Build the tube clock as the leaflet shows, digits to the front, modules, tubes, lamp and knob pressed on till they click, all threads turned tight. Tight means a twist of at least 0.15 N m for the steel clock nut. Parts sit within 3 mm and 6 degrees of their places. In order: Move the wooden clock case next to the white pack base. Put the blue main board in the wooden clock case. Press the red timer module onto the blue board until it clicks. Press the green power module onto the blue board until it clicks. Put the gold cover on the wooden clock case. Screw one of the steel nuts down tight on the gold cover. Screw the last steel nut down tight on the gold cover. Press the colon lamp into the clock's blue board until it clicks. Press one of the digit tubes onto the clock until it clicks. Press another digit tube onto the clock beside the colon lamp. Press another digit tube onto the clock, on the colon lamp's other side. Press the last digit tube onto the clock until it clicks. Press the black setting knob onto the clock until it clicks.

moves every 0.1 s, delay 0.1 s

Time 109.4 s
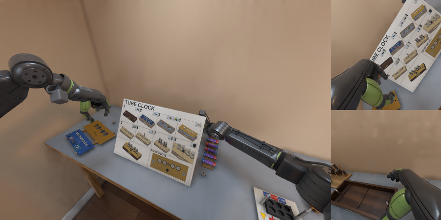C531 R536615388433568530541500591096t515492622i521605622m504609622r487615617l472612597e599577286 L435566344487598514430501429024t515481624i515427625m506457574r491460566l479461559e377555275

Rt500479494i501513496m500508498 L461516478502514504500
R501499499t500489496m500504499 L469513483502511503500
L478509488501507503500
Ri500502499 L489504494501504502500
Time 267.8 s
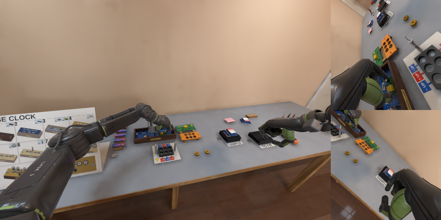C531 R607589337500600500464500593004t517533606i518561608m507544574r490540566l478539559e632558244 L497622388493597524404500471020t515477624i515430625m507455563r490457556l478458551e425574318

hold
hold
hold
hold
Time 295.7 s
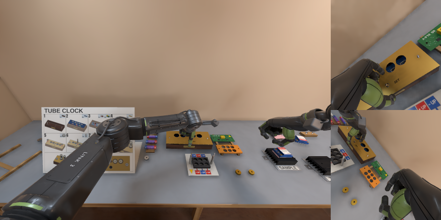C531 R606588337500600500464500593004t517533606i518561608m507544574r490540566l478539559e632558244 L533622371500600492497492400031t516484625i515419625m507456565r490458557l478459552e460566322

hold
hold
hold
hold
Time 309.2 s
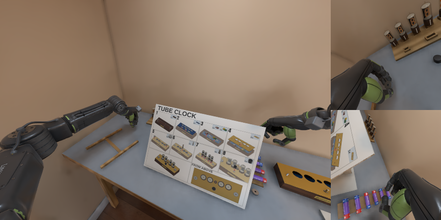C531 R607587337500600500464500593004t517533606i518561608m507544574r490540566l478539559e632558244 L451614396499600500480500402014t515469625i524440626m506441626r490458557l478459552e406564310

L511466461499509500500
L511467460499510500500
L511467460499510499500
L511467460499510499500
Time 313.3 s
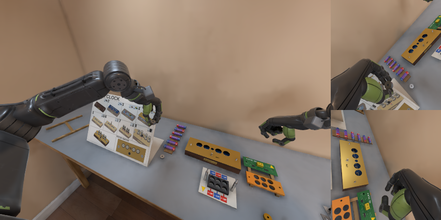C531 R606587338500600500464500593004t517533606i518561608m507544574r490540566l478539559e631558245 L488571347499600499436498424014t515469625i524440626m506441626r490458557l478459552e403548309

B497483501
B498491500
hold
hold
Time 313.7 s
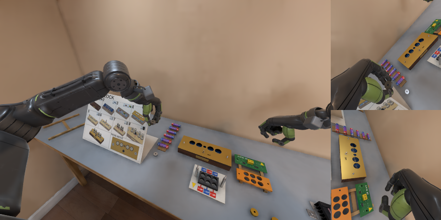C531 R606587338500600500464500593004t517533606i518561608m507544574r490540566l478539559e631558245 L488571347499600499436498424014t515469625i524440626m506441626r490458557l478459552e403548308

hold
hold
hold
hold
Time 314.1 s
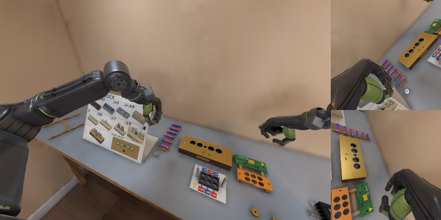C531 R607587337500600500464500593004t517533606i518561608m507544574r490540566l478539559e632558244 L489571347499600499435498424014t515469625i524440626m506441626r490458557l478459552e404547308

hold
hold
R497500500
R486505502
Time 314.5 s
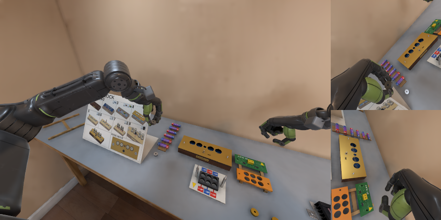C531 R607587337500600500464500593004t517533606i518561608m507544574r490540566l478539559e632558245 L489571347499600499435498424014t515469625i524440626m506441626r490458557l478459552e404547308

R474512504
R464518506
R457521507501501500500
R455522507
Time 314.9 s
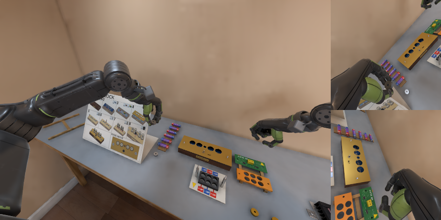C531 R597592339500600500464500593004t517533606i518561608m507544574r490540566l478539559e631560248 L489571347499600499435498424014t515469625i524440626m506441626r490458557l478459552e404547308

R455521507
R455522508e489506523
R456522508e486506526
R457521507501501500500e486508524
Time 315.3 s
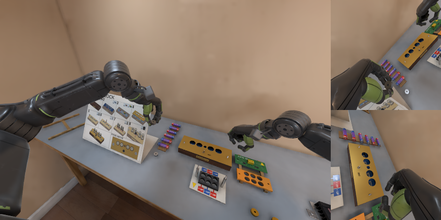C531 R577602343500600500465500594004t517533606i518561608m507544574r490540566l478539559e627563257 L489571347499600499435498424014t515469625i524440626m506441626r490458557l478459552e404547308

R459520506
R467515505
R477511504
R489506501
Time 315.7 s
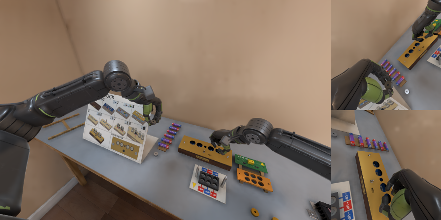C531 R560611346500600501466499594004t517533606i518561608m507544574r490540566l478539559e621567267 L489571347499600499436498424014t515469625i524440626m506441626r490458557l478459552e404547308

R496501499
hold
hold
hold
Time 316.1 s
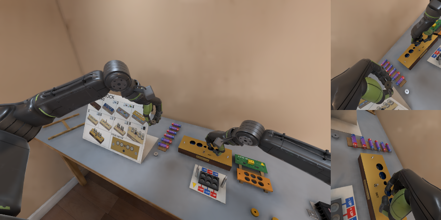C531 R557613347500600501466499594004t517533606i518561608m507544574r490540566l478539559e619568269 L489571347499600499435498424014t515469625i524440626m506441626r490458557l478459552e404547308

hold
R501499500
hold
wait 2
R501507498500500501500
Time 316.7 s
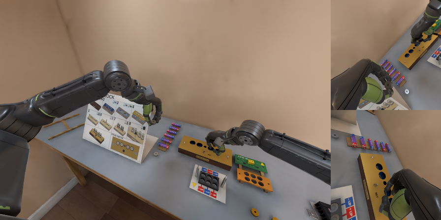C531 R557613347500600501466499594004t517533606i518561608m507544574r490540566l478539559e619568269 L489571347499600499436498424014t515469625i524440626m506441626r490458557l478459552e404547308

R501515498
R501517499
R500515499500501500500
R499508499
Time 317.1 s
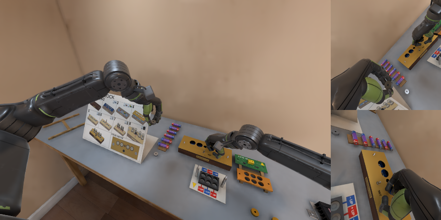C531 R558618347499600501466499594004t517533606i518561608m507544574r490540566l478539559e619570268 L489571347499600499436498424014t515469625i524440626m506441626r490458557l478459552e404547308

hold
hold
hold
R500501499
R500504499
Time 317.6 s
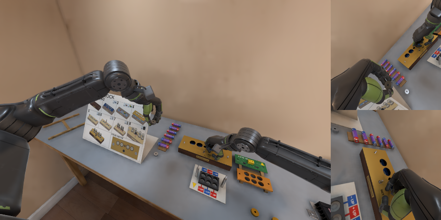C531 R557621347499600501467499594004t517533606i518561608m507544574r490540566l478539559e619572268 L489571347499600499435498424014t515469625i524440626m506441626r490458557l478459552e404547308

R500505499
R500506499
R500508499
R500510498
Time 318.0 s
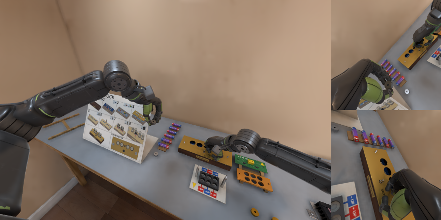C531 R557622347499600501467498594004t517533606i518560607m507544574r490540566l478539559e619572268 L489571347499600499436499424014t515469625i524440626m506441626r490458557l478459552e404547308

R501513498t500500501
R501516498i499502502
R501517497
R501519497i499503503
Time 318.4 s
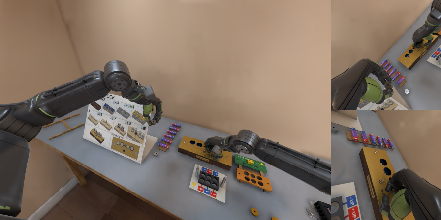C531 R558622348498600503467497594002t517534604i519559606m507544574r490540566l478539559e619573269 L489571348499600499435499424014t515469625i524440626m506441626r490458557l478459552e405548309

R501519497t501498504i499503504
Ri499504505
Rt500500502i499502502
Rt501503501i500498501m500500497r500500498l501500498
Rt501506499i500496499r500500497
R501519496m500500497l501500497 L506505504
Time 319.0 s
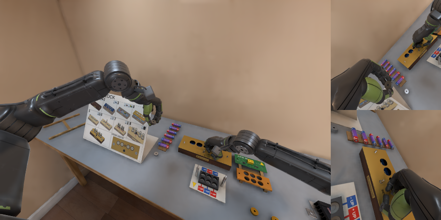C531 R558623349498600503467496594000t517536603i519559604m507544574r490540566l478540559e619573269 L489571348499600499435499424014t515469625i524440626m506441626r490458557l478459552e405548309

R501520495i500497501m500500497r500500497 L515515508
R501520495m500500497r500500497l500500498 L525524512
R501521495t501499503i500500504m500500497l500500498 L531530515
Rt500497503i499501504m500500497r500500497l500501498 L534534517
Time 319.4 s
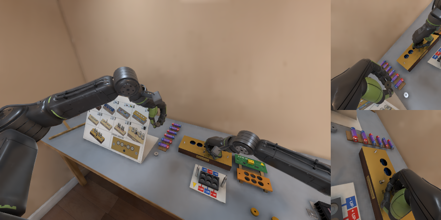C531 R558623349498600504467496594000t518541601i519555602m507544569r490540562l479540556e619574269 L495577351499600499436499424014t515469625i524440626m506441626r490458557l478459552e409550312

R501522494t500496504i499502505m500500497l500501498 L535535518
Rt500495504i499503505m500500497r500501498l500501498 L535535518
Rt500494504m500500499 L534535517e532513512
Rt500494505m500500501r500501500l500500501 L533534517e532511510
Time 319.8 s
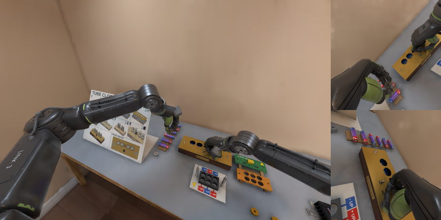C531 R557623349498600504467495594000t518541601i520555602m507544566r490540559l479541553e619574269 L509592358499600498435498424014t515469625i524440626m506441626r490458557l478459552e422556319

Ri499504506m500500503r500501502 L532533517
Rt500494505l500499503 L529529515
Ri499505506m500500503r500500503 L522522512
Rm499500503l501499502 L514513507
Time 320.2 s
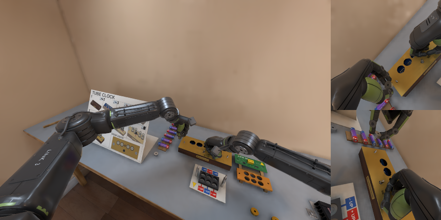C531 R557623349498600504467496594000t518541601i520555602m507544568r490542560l478540554e619574269 L523607365499600498435498424014t515469625i524440626m506441626r490458557l478459552e436562323

Rr500499502 L505506503
Rt500493505l501500501 L501501501
Rm500500501r500500501l500500501
hold
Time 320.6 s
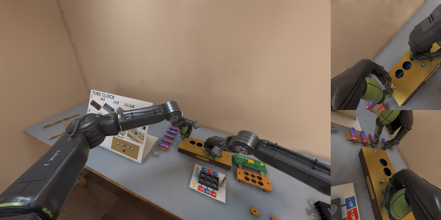C531 R557623349498600504467496594000t518541601i520555602m506544570r491541563l479540557e619574269 L526610367499600499435499424014t515469625i524440626m506441626r490458557l478459552e439564323

Rm500500501l500500501
Rm500500501r500500501
L501500502
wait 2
L500500500500500501500
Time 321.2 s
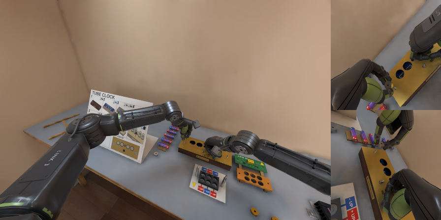C531 R557623349498600504467496594000t518541601i520555602m506543572r491541564l479540558e619574269 L527610367499600499435499424014t515469625i524440626m506441626r490458557l478459552e440564323

hold
hold
L499504500
L498508499
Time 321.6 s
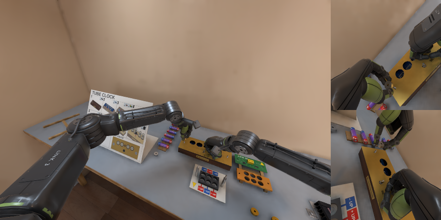C531 R557623349498600504467496594000t518541601i520555602m506543572r491541564l479540558e619574269 L526610367498600499435498424014t515469625i524440626m506441626r490458557l478459552e440564323

L499510499
L500508500
L500505500
hold
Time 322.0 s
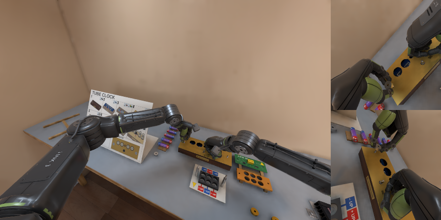C531 R557623349498600504467496594000t518541601i520555602m506543572r491541564l479540558e619574269 L526614367498600499435498424014t515469625i524440626m506441626r490458557l478459552e439566323

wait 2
L500500501
L500502501
L501504501
L501504500
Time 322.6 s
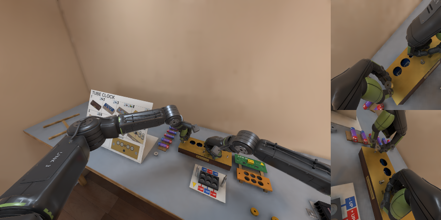C531 R557623349498600504467496594000t518541601i520555602m506543572r491541564l479540558e619574269 L526615367498600499435498424014t515469625i524440626m506441626r490458557l478459552e439566323

L500505500
L500500500
hold
hold
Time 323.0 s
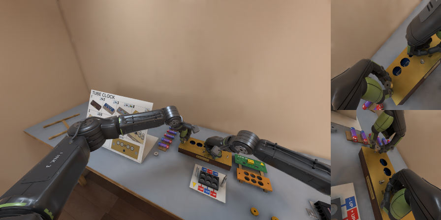C531 R557623349498600504467496594000t518541601i520555602m506543572r491541564l479540558e619574269 L526615367498600499435498424014t515469625i524440626m506441626r490458557l478459552e439567323

hold
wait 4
L500501500
L500502500
L500503501
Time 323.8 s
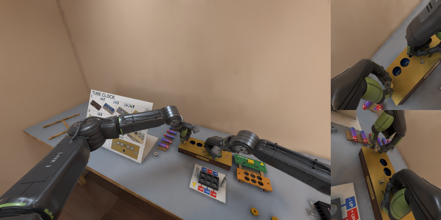C531 R557623349498600504467496594000t518541601i520555602m506543572r491541564l479540558e619574269 L526616367498600499435498424014t515469625i524440626m506441626r490458557l478459552e439567323

hold
L500502500
R501523493
L500502501499500500500
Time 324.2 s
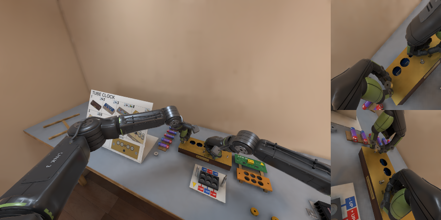C531 R557623349498600504467496594000t518541601i520555602m506543572r491541564l479540558e619574269 L526616367499600499435498424014t515469625i524440626m506441625r490458557l478459552e439567323

hold
hold
hold
hold
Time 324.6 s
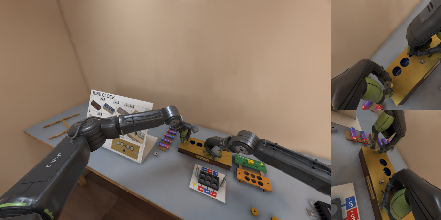C531 R557623349498600504467496594000t518541601i520555602m506543572r491541564l479540558e619574269 L526616367499600499435498424014t515469625i524440626m506441625r490458557l478459552e439567323

L500503500
L500502500
L501501501
hold
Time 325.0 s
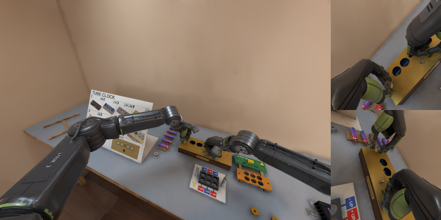C531 R557623349498600504467496594000t518541601i520555602m506543572r491541564l479540558e619574269 L526616367499600499435498424014t515469625i524440626m506441625r490458557l478459552e439567323

L500500500
L499498499
L500498500
L500500501
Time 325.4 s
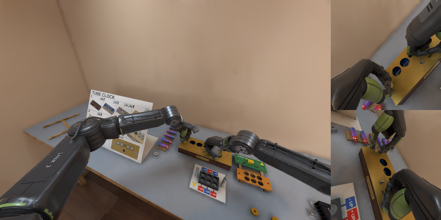C531 R557623349498600504467496594000t518541601i520555602m506543572r491541564l479540558e618574269 L526616367499600498435498424014t515469625i524439626m506440626r490458557l478459552e439567323

L500502500
L500502500
L500503500
hold
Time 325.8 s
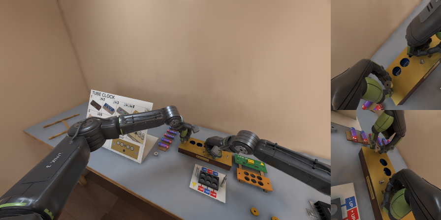C531 R557623349498600504467496594000t518541601i520555602m506543572r491541564l479540558e619574269 L526616367499600498435498424014t515469625i524439626m506440626r490458557l478459552e439567323

hold
L500501501
L500502501
hold
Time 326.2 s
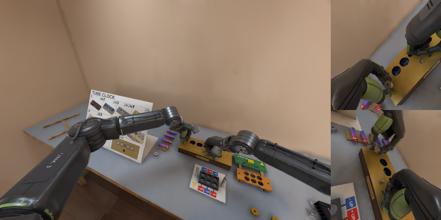C531 R557623349498600504467496594000t518541601i520555602m506543572r491541564l479540558e619574269 L526617367499600498435498424014t515469625i524439626m506440626r490458557l478459552e439568323

L500501500
L500501500
L500502500
hold
L500503501
L500503501500500500500
L500503500
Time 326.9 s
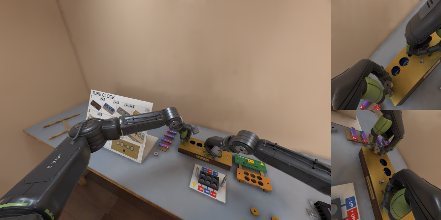C531 R557623349498600504467496594000t518541601i520555602m506543572r491541564l479540558e619574269 L526618367499600499435498424014t515469625i524440626m506441625r490458557l478459552e440568323

hold
hold
Lt500492498i499506498m500505498
L500500501
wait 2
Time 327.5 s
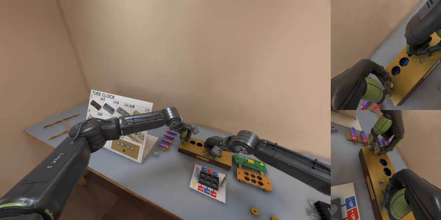C531 R557623349498600504467496594000t518541601i520555602m506543572r491541564l479540558e619574269 L526617367499600499435498424014t515469625i524440626m506441625r490458557l478459552e439568323

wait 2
L500501500501500499500t500493499i499504499m500503499
L499501499502500499500t500497499i500502499m500501499
Lt500501500i500499500m500499500
Lt500503500i500497500m500497500
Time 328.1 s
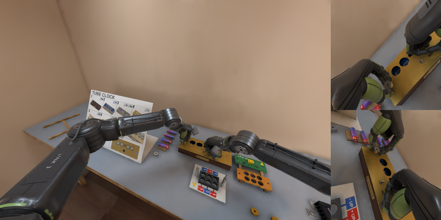C531 R557623349498600504467496594000t518541601i520555602m506543572r491541564l479540558e619574269 L526617367500600500435500424015t515469625i525439626m506440626r490458557l478459552e439568323

Lt500506500i499496500m500496500
Li499495500m500493500r500500502l500502502
Lt500502499i499496499r500503504l501503503
Li500498500m500497500r500501506l500501505
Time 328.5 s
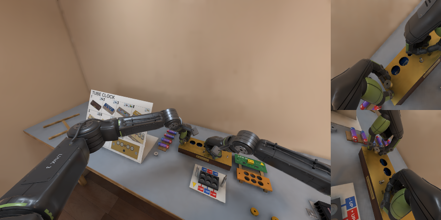C531 R557623349498600504467496594000t518541601i520555602m506543572r491541564l479540558e619574269 L526618367500600500435500424025t515474625i524434626m506434626r490458558l478460553e438569322

L500500500t500499500l501500504
L497500496500501500500t500499500i500501500m500501500r500500504
L495500491r500500502l500500502
L502500485r500500502l500500502
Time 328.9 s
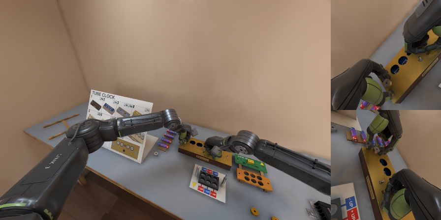C531 R557623349498600504467496594000t518541601i520555602m506543572r491541564l479540558e619574269 L525618365500600501435500424026t515473624i524432626m506432626r490460564l479461557e437569322

L512501483r500500502
L519502499i500504499m500508497
L516501520i500501500m500511497
L504500523m500504498
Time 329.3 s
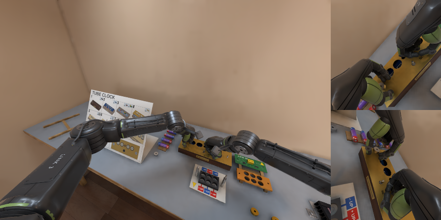C531 R557623349498600504467496594000t518541601i520555602m506543572r491541564l479540558e619574269 L530618364500600500435500424024t515473624i524434625m506433625r490460566l479461559e440569323

L491500515m500500501
L485500515m500498501
Rt500494505 L483501516t493497499
Rt500495505i499503505m500500499r499500499l500500499 L477501505t490492499e480497498
